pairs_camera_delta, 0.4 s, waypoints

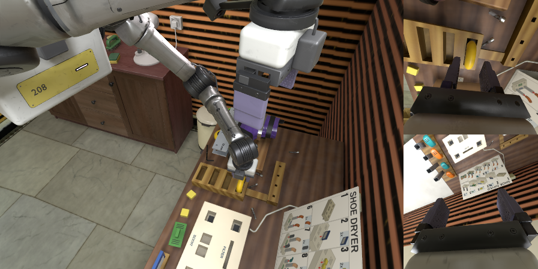R 90 -55 343, 3 70 72, 58 -60 56, 94. L 149 147 920, 11 55 83, 93 24 -28, 40. Base. Camera 878, -3 -70 -72

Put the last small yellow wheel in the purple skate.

R: position x=+0 y=+0 z=+0 rotation rx=+0.1 ry=+0.0 rz=+0.0 | L: position x=+0 y=+30 z=+26 rotation rx=+0.2 ry=-0.6 rz=+0.1 | base forward=+0 left=+0 turn_left=+0.0
